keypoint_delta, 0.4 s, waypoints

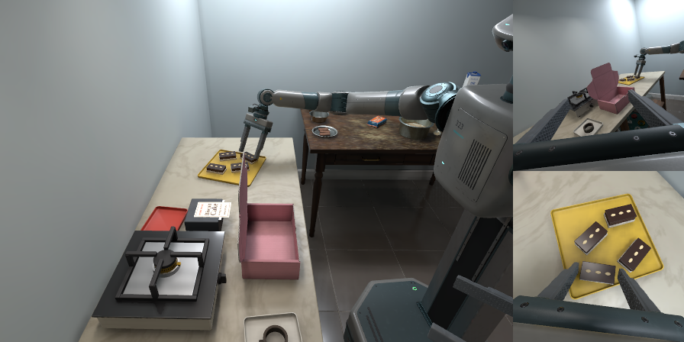R -45 697 1208, -31 89 -33, -72 0 69, 86. L 309 460 289, -71 7 70, 70 13 70, 128. Base. Camera 740, -1 55 83, 100 1 0

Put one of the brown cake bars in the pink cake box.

R500511500504500497498500503 L500500500500500500500500500 B500500500
